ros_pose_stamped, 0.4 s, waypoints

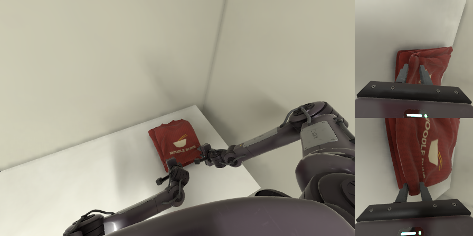R 442 -254 888, 59 10 -80, 79 13 60, 30. L 414 -54 889, 59 10 -80, 79 13 60, 30. Base. Head -15 50. Camera 129 -23 1649, 62 -17 -77, -26 -97 0
right_pose: {position: {x: 0.4418, y: -0.2537, z: 0.8880}, orientation: {x: 0.614, y: 0.724, z: 0.241, w: 0.202}}
right_gripper: {position: 0.0300}
left_pose: {position: {x: 0.4137, y: -0.0543, z: 0.8892}, orientation: {x: 0.612, y: 0.725, z: 0.242, w: 0.203}}
left_gripper: {position: 0.0300}
base: {forward: 0.0000, left: 0.0000, turn_left: 0.000}
head: {pan: -0.263, tilt: 0.872}

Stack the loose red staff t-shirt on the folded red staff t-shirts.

right_pose: {position: {x: 0.4421, y: -0.2562, z: 0.9081}, orientation: {x: 0.645, y: 0.701, z: 0.240, w: 0.186}}
left_pose: {position: {x: 0.4129, y: -0.0416, z: 0.9198}, orientation: {x: 0.612, y: 0.725, z: 0.243, w: 0.203}}
base: {forward: 0.0000, left: 0.0001, turn_left: 0.000}
head: {pan: -0.261, tilt: 0.873}
